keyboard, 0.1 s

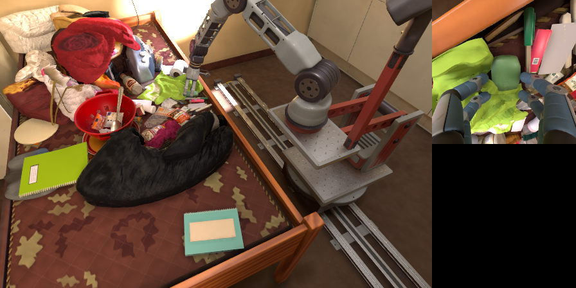R -160 877 1183, -28 95 -14, 1 -14 -99, 54, tips 18 -34 147, 18 36 147, -18 34 147, -18 -33 147. Base. Camera 1504, -1 74 67, 100 1 0

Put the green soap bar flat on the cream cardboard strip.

> f2 s1 x1
